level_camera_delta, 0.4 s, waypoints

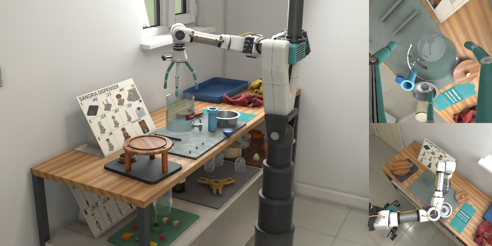R -28 622 2354, 0 100 0, 13 0 99, 174, tips 0 -94 200, 81 46 200, -81 47 200. Base. Camera 846, 0 32 95, 100 1 0

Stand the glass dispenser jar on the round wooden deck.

R502502504500500500499t500500500i500500500m500500500 B500499500
